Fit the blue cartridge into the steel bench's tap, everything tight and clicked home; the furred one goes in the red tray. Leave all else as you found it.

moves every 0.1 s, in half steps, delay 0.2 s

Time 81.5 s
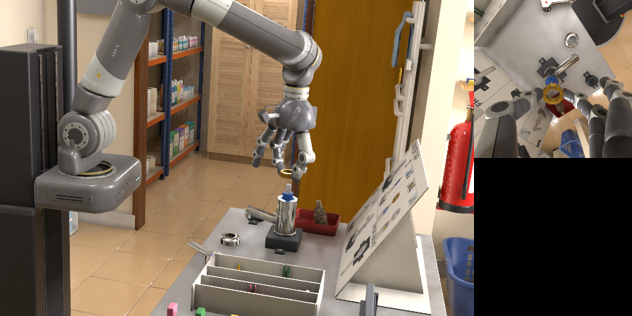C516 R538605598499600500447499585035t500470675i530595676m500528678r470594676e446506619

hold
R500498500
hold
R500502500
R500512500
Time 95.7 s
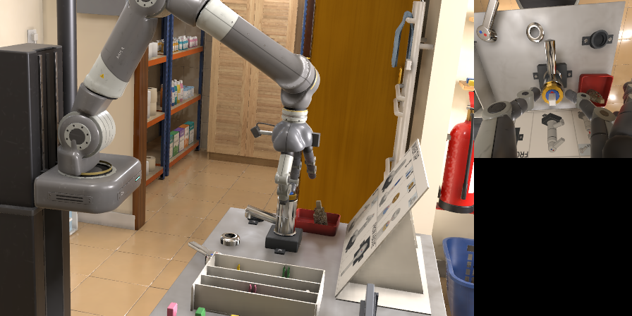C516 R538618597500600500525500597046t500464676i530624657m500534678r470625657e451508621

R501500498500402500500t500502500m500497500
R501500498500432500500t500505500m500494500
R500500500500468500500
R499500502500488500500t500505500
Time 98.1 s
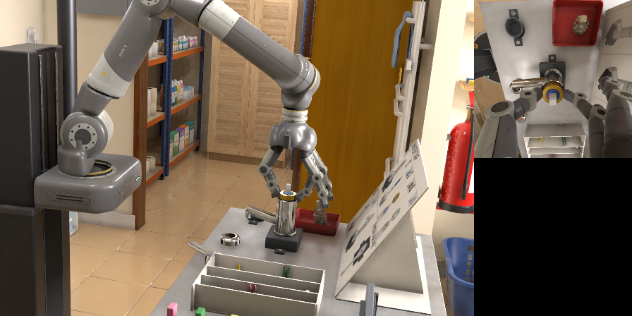C516 R538618597500600500595500468035t500469676i530595676m500528678r470595676e453509628

R499500502500602500500e510504525
R499500502502602501500
R499500502502602501500
R500500500500604500500
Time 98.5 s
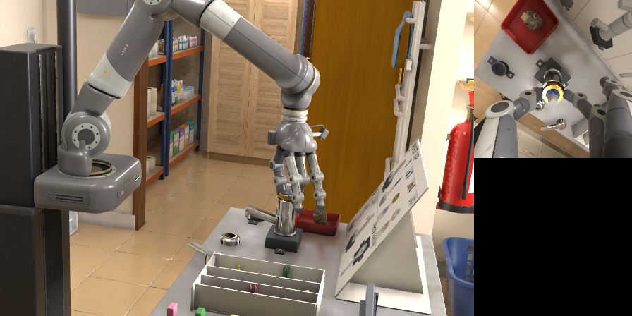C516 R538618597500600500536500407036t500469676i530595676m500528678r470595676e454509632

R500500500500606500500
R500500500500606500500
R500500500500606500500
R500500500500606500500e514514537
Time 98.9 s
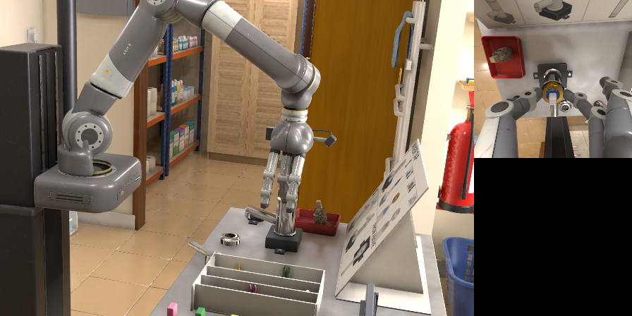C516 R538618597500600500457500410036t500469676i530595676m500528678r470595676e456511637

R500500500500608500500
R500500500501608498500
R500500500501606498500t500506499m500491498
R500500500500606500500t500502499m500497499
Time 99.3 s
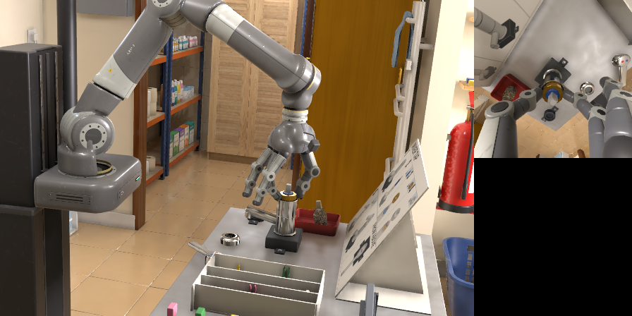C516 R538618597500600500404500471036t500469676i530595676m500528678r470595676e459514645

R502500501500602500500t500499500m500501500
R502500501500560500500t500498500m500502500
R500500500500508500500t500497500m500503500
R499500497500456500500t500496500m500504500
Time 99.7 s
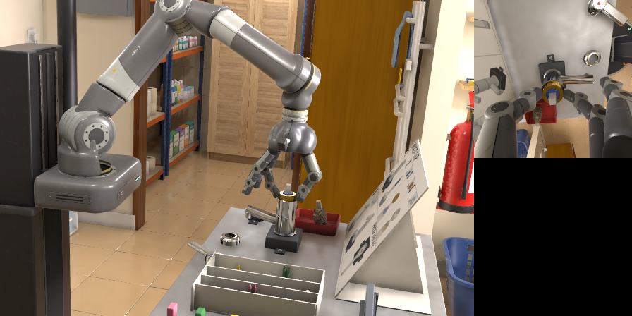C516 R538618598500600500411500545038t500468676i530595676m500530678r470595676e463519654

R499500497500414500500t500497500
R500500500500396500500i500513493r500514493
R500500500500394500500i500517491r500520489
R500500500500396500500i500517490r500520488
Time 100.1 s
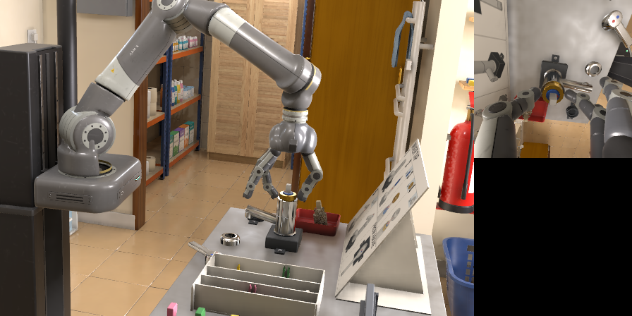C516 R538618597500600500400500504046t500464676i530595676m500533678r470595676e462517651

R500498500500396500500i500513491r500516489
R500498500502396501500i500507494r500511491
R500500500502396501500i500507494r500507494
R500500500501396498500i500506495
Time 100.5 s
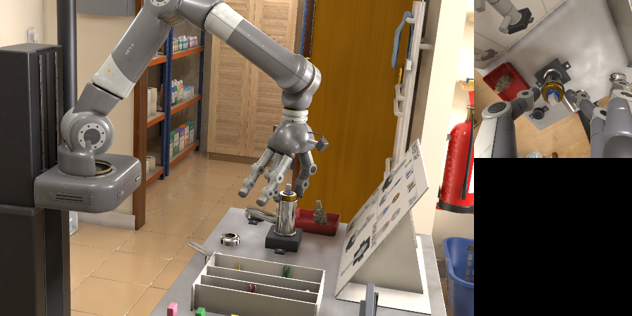C516 R538618597500600499429499430046t500464676i530614666m500534678r470620661e458512642

R497500501501394498500
R498498499500394500500r500505496
R500500500500396500500i500505496
R502500501500396500500i500505496r500503497
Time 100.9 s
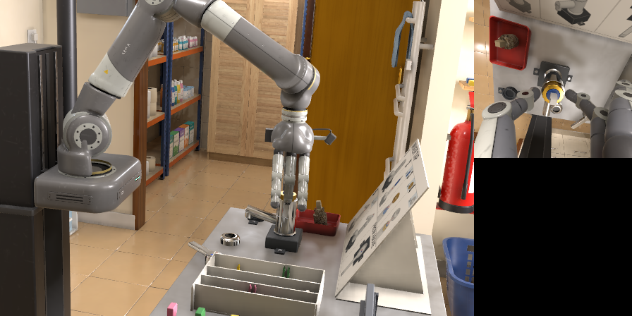C516 R538618597500600500502500400046t500464676i530617663m500534678r470621660e455510635

R500500500500396500500i500505496
R500500500500398500500i500505496
R500500500500400500500
R498498499500400500500
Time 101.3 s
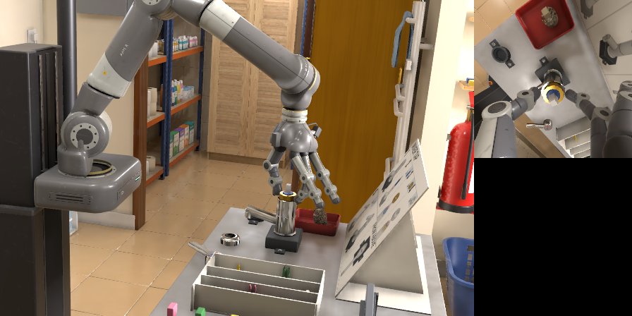C516 R538618597500600500574500433046t500464676i530622659m500534678r470624657e454509630

R498498499500402500500i500502498
R500500500499402502500
R500500500499400502500
R501500498500400500500
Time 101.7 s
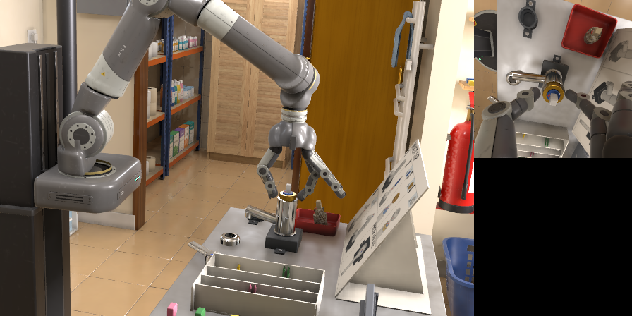C516 R538618597500600500600500503046t500464676i530623659m500534678r470625657e452508626

R501500498500402500500e499500491
R500500500500402500500
R501500503500400500500
R498500499500400500500
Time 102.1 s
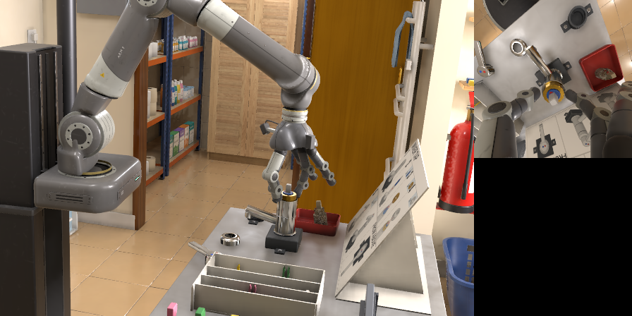C516 R538618597500600500569500572046t500464676i530623659m500534678r470625657e452508623

R499500497500400500500
R500500500500400500500
R502500501500402500500
R500500500500412500500t500506500i500502498m500493500
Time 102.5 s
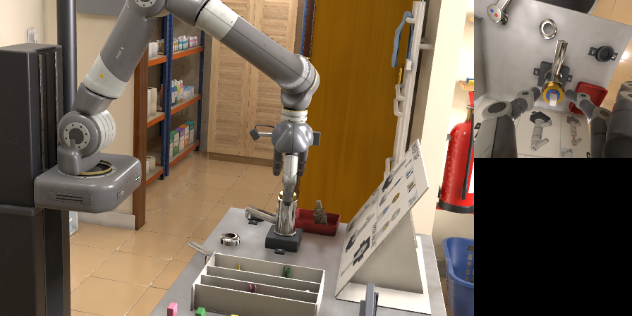C516 R538618597500600500499500600046t500464676i530623659m500534678r470625657e451508620

R500500500500446500500t500502499m500497499
R500500500500476500500t500510498i500500499m500486496r500497503
Rt500514496i500498502m500480493r500493506
Ri500497503m500480494r500493506
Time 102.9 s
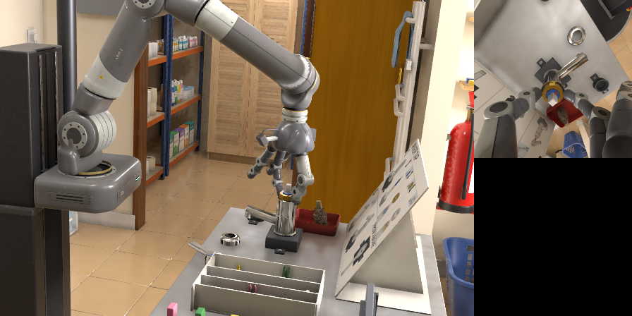C516 R538618597500600500449500586040t500467676i530622659m500530678r470625657e450508617

Rt500514496i500497502m500480494r500494505
Rt500514496i500497502m500478493r500494505
R500498500500512500500t500515496i500497502m500477493r500494504
R500500500500546500500t500516495i500494504m500476492r500497502
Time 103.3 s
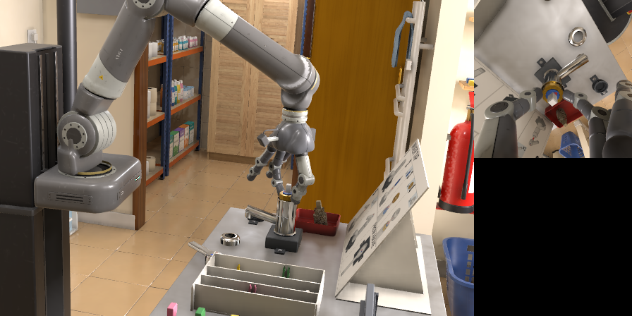C516 R538618597500600500446500584035t500469675i530617664m500528677r470617663e450508617

R500500500500578500500t500517495i500493505m500475491r500499501
R500500500500590500500i500493504m500474491r500496503
R500500500500590500500t500518494i500494503m500473490r500496502
R500500500500590500500t500519494i500495503m500472490r500499500
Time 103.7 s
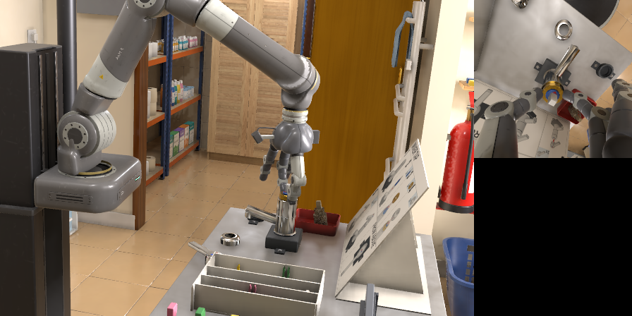C516 R538618597500600500485500599035t500469675i530611668m500527677r470614666e451508618

R500500500500590500500i500496502m500471489r500499501
R500500500500590500500t500520493i500497502m500470488r500495503
R500500500497588501500t500521493i500497502m500469488r500495503e505502521
R500500500499586502500t500522492m500468487r500499500
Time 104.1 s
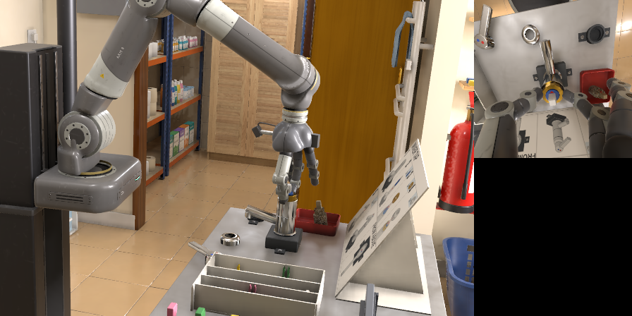C516 R538618597500600501552499586034t500469675i530604671m500527677r470611668e451508620

R498500499500580500500i500497501m500467486r500498501
R498500499500570500500t500523492i500497501m500466486r500496502
R498500499499558502500t500524491m500465485r500495503
R500500500499546502500i500498501m500464484r500495502
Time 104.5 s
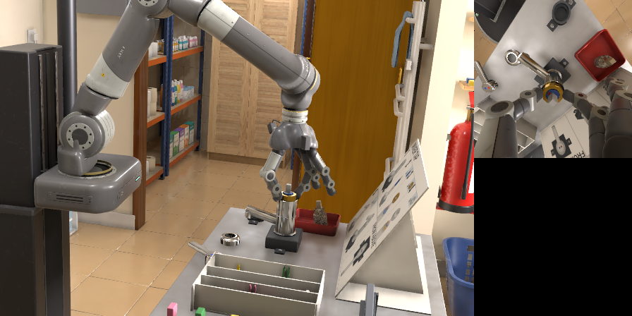C516 R538618597501600501592499539034t500470675i530601673m500527677r470606671e452508624

R498500499500536500500t500525491m500463484r500496502
R498500499500524500500t500526490i500498502m500462483r500496502
R499500497497512501500t500527490i500497502m500461482r500497502
Rm500460481r500497501
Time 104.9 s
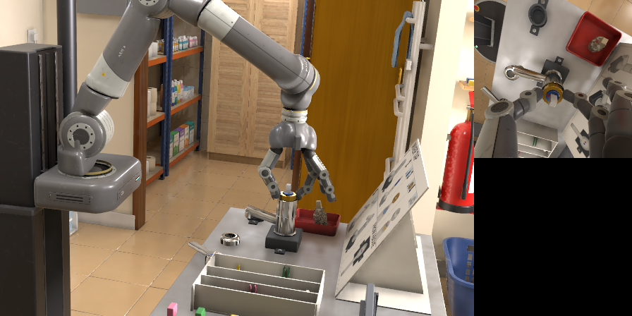C516 R538618598501600501599499510034t500470675i530599674m500527677r470600674e452508625

hold
Ri500498501r500498501
hold
Rt500518494i500499500m500473490
Rt500504499i500501500m500493499
Rt500499500m500501500r500500499
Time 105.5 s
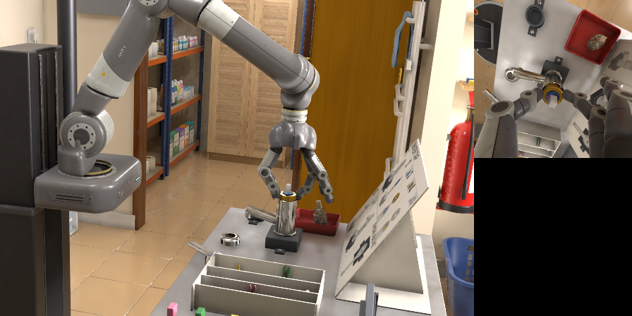C516 R538618598501600500600499506034t500470675i530596676m500527677r470596676e452508626

R500500494t500498500m500502500
Rt500497500m500502500
Rt500495500i500503498m500503500r500505498
Rt500495500i500514492m500504500r500513493
Ri500520487r500521488
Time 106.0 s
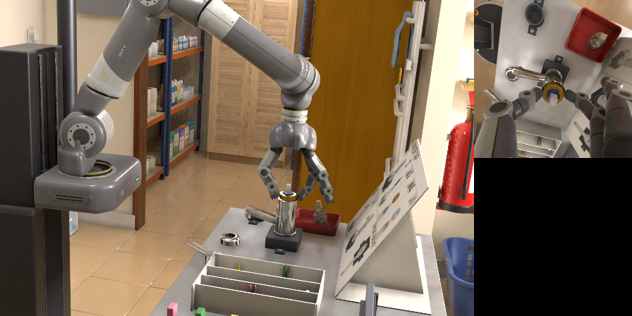C516 R538618597500600500600500505041t500467675i530597676m500531678r470595675e452509626

Ri500520486r500520488
Ri500514490r500515489
Ri500509493r500508493
R500500500500496500500i500505496r500505496
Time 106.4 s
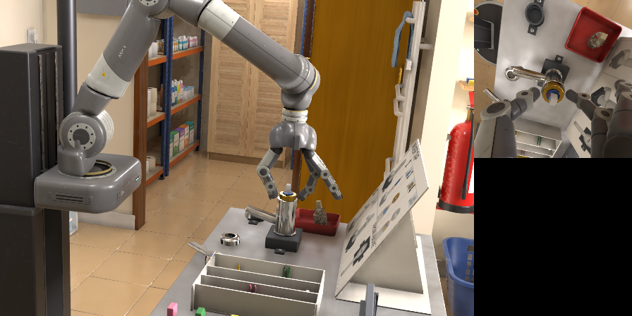C516 R538618597500600500600500505048t500463675i530617663m500535678r470618663e452509626

R500500500500480500500
R500500500500442500500r500502499
R500500500500410500500
R499498497500400500500
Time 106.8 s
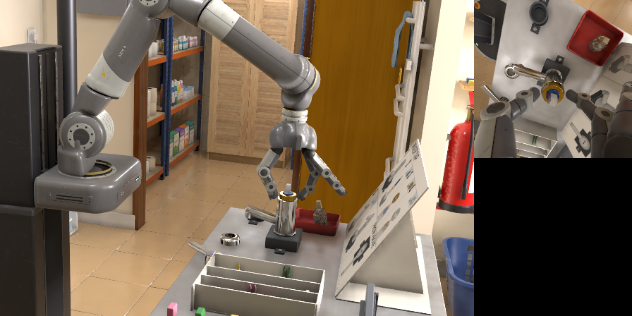C516 R538618597500600500598500518049t500463675i530624657m500535678r470625657e452509625

R498498499500398500500
R500498500500398500500
R500498500500404500500
R500486500500438500500
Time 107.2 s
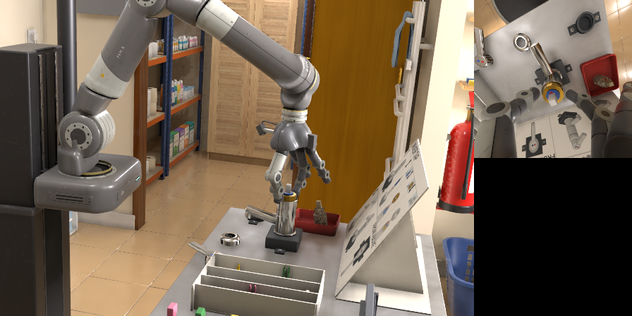C516 R538618597500600500558500582049t500463675i530624657m500535678r470625657e451508622

R500472500500478500500
R502456501
R498444499
R487442500499498502500
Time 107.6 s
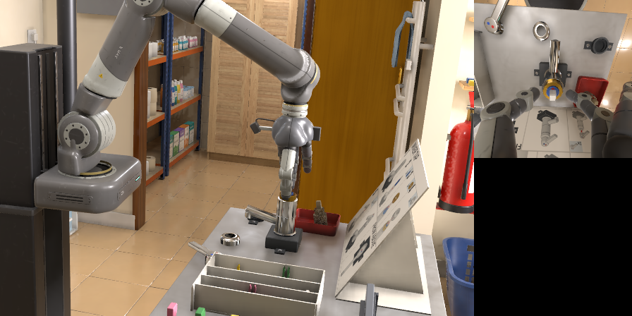C516 R538613597501600500523500597049t500463675i530624657m500535678r470625657e449508620

R473448499499492502500t500496500m500504500
R446466497500482500500
R417486495502472501500m500504500
R401500492502468501500
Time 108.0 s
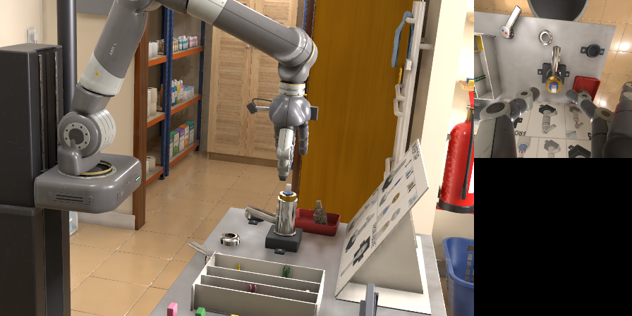C516 R534602597501600500518500598052t500461675i530624657m500537678r470625657e444505621

R403508493499466502500
R413532494499470502500
R427558495499476502500
R455582496499486502500
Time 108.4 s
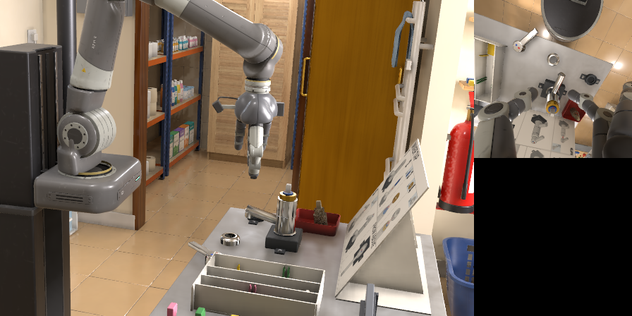C516 R513602596501600500494500600057t500459675i530624657m500539678r470625657e426500624

R481594500501494503500
R496598501
R500592500500500500500
R497568501
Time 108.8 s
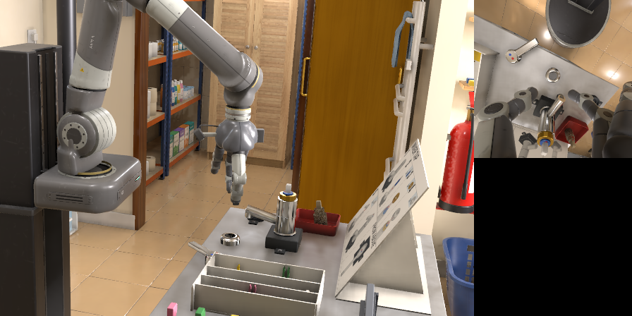C516 R505621595499600500484500599057t500459675i530624657m500539678r470625657e425500624

R499542502
R500520500
R500508500
hold
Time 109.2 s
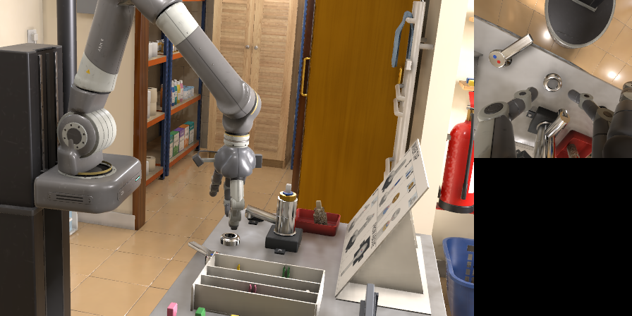C516 R505634595499600500484500599057t500459675i530624657m500539678r470625657e434502621

R500500500
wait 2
R500514500
R500528500
R500540500
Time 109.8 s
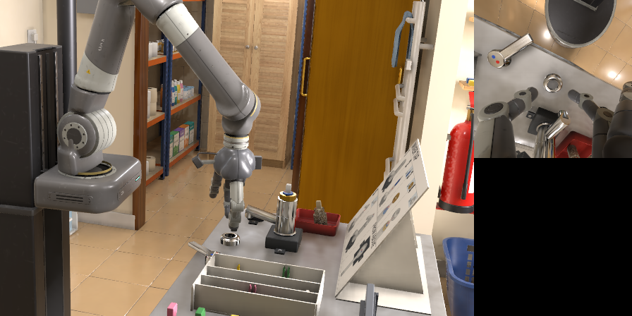C516 R505635595500600500484500599057t500459675i530624657m500539678r470625657e434502621

R500542500
R498538499
R500528500
R500514500
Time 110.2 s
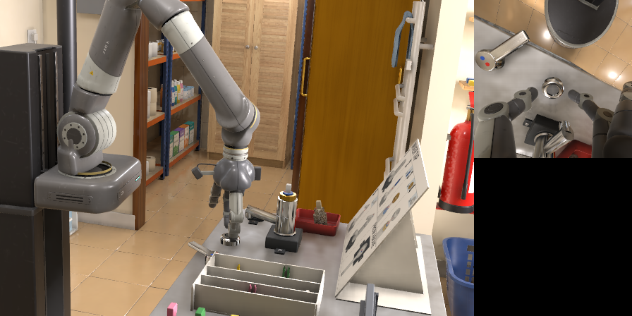C516 R505643595500600500484500599057t500459675i530624657m500539678r470625657e440504619

R498504499
R498500499
Rt500504500m500496500
Rm500495500
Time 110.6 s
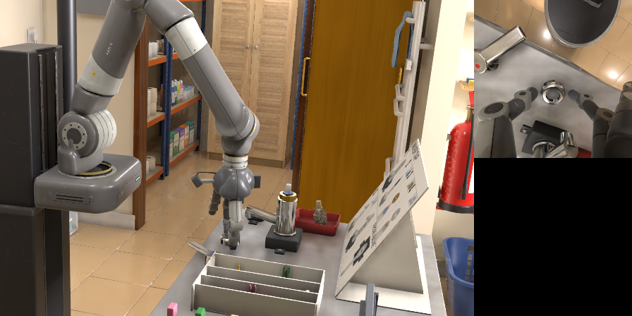C516 R504647595500600500484500599057t500459675i530624657m500539678r470625657e442505618

Rt500504500
Rt500504500m500495500
Rt500504500m500495500
Rt500501500m500499500
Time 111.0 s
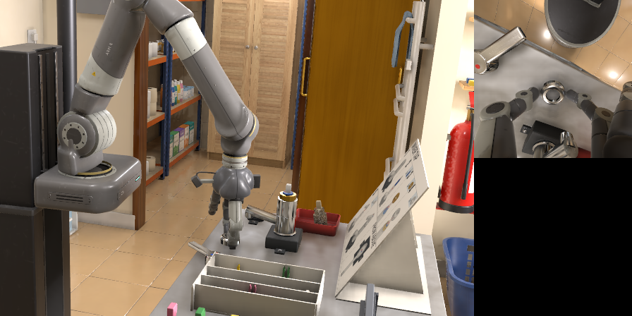C516 R504647595500600500484500599050t500462675i530624657m500535678r470625657e442505618

Rt500503500i500499501m500494499r500498501
Rt500508498i500495504m500487496r500494505
Rt500511497i500492507m500482495r500493506
Ri500493506r500492506
Rt500512498i500492506m500483496r500492506
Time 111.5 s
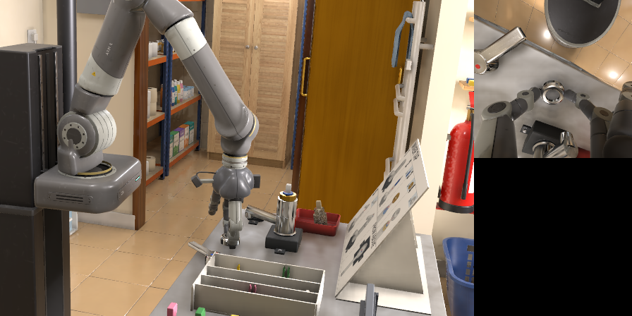C516 R504647595500600500484500599044t500465676i530623659m500532678r470622659e442505618

Ri500491506r500492506
Ri500493505r500492505
R500498500i500492505r500492505
R500486500t500511497i500492505r500492505
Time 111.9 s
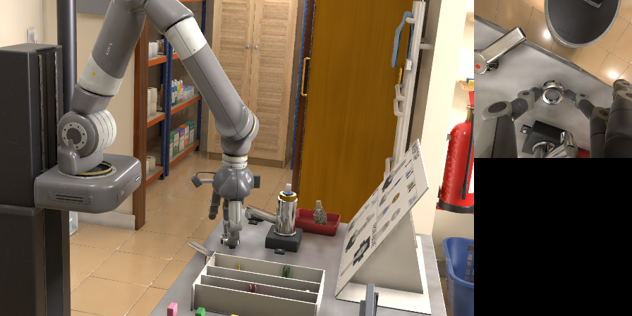C516 R504647595500600500484500599042t500465676i530612667m500531678r470613666e442505618

R500470500i500494503r500492505
R500442500i500495502r500492504
R500418500i500496502
R500404500i500494503
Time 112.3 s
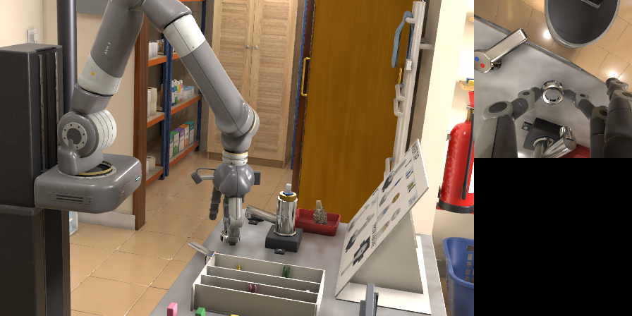C516 R504645595500600500484500599042t500466676i530604672m500531678r470604672e440504619

R500402500i500494503r500497501
R502402501
R508402501499502502500
R529410502500508500500
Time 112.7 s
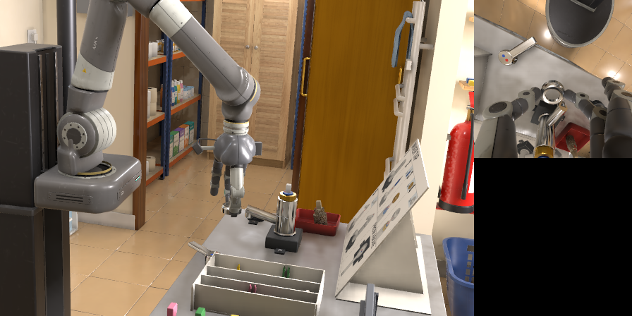C516 R504624595501600500484500599042t500466676i530597675m500531678r470597675e427500623

R552424502500516500500
R575450504501526503500
R593476506501532503500
R600494506499532502500
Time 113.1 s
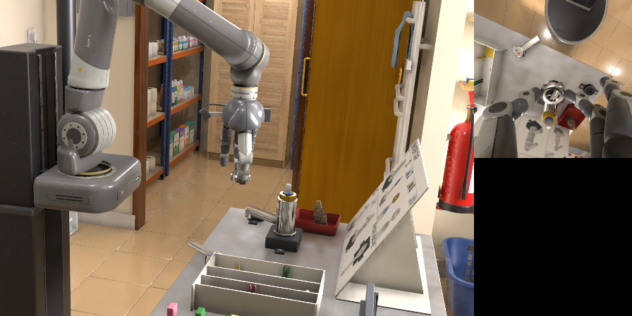C516 R508606595501600500488500599042t500466676i530595676m500531678r470595676e422499625

R595502507500530500500e583524494
R575512506501524498500
R552522504499518497500
R527526501499510497500
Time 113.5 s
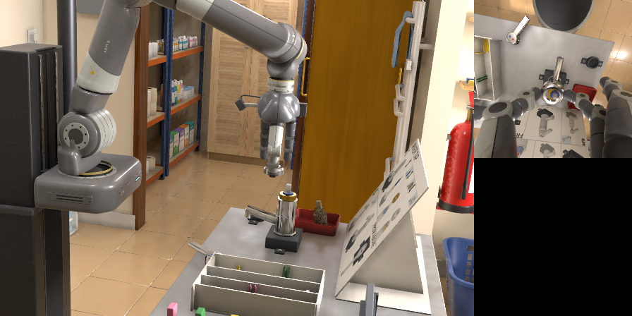C516 R531601597499600500514500599042t500466676i530595676m500531678r470595676e440504622

R510524502
R502516501
hold
hold
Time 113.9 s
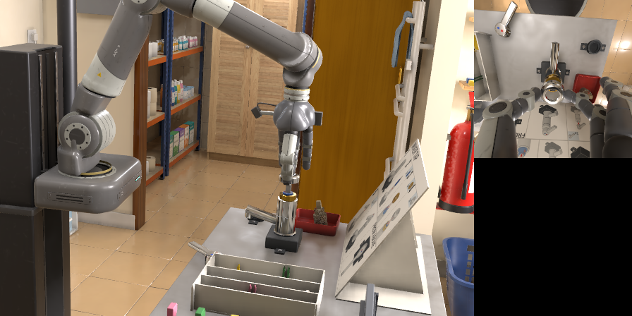C516 R538606597500600500523500597042t500466676i530595676m500531678r470595676e447506621

hold
R500510500t500513497m500481495
R502522501t500513496
R502528501
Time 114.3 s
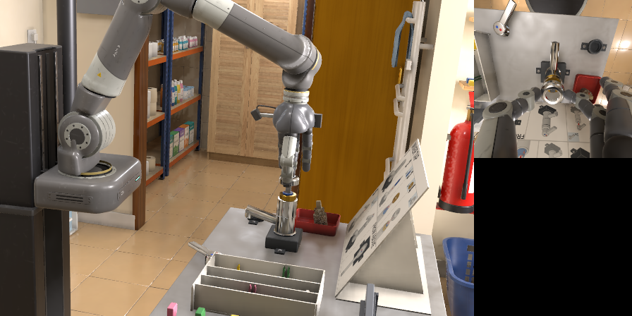C516 R538607597500600500523500597042t500466676i530595676m500531678r470595676e447506621

R500528500
R498524499
R500520500
R500518500
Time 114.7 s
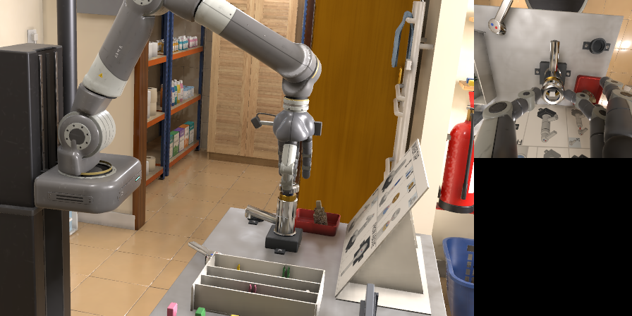C516 R538612598500600500523500597042t500466675i530595676m500531678r470595676e449507621

R500514500t500509498m500486496
R500508500t500503499m500495499
Rt500499500m500501500
Rt500498500m500502500
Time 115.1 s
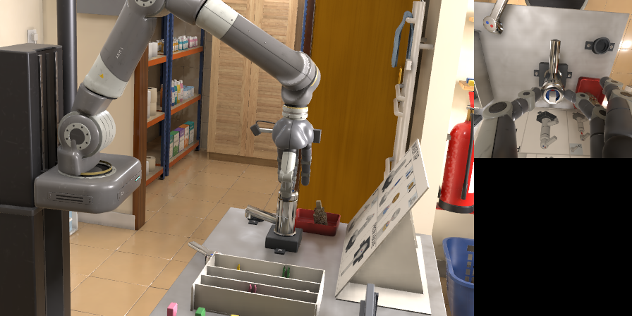C516 R538616597500600500523500597042t500466675i530595676m500531678r470595676e451508621

Rt500498500m500502500
hold
Rt500499500m500501500
Rt500499500
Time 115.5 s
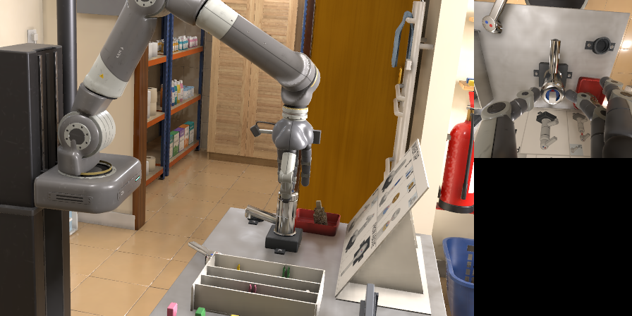C516 R538617597500600500523500597047t500464675i530595676m500534678r470595676e451508621

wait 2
R500480500t500501500i500529481m500497499r500529481
R499466502t500506499i500526484m500489498r500526484
R499474502t500507500i500523483m500493500r500523484
Rt500502500m500498500
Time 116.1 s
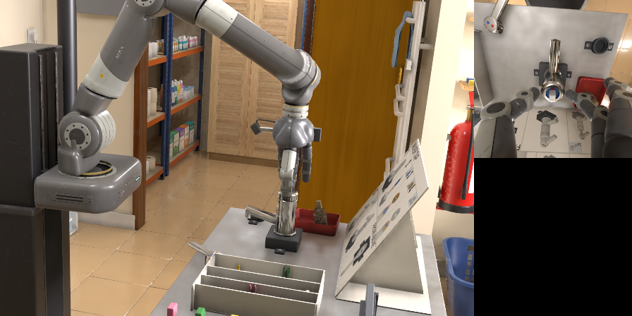C516 R538615597500600500523500597048t500463675i530601673m500534678r470601673e450508621

Rt500512498i500500499m500484496r500500501
Rt500502501i500504496m500498501r500502499
Rt500503501m500498502
Rt500499501m500502502
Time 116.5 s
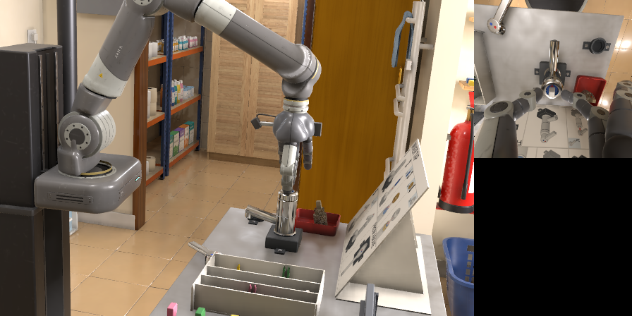C516 R538612598500600500523500597026t500471675i530618663m500521676r470623659e449507621

Rt500512497i500503497m500482494r500498502
Rt500503500i500505495m500501500r500500499
R500504500i500503497m500505501
R500510500i500503497r500502498
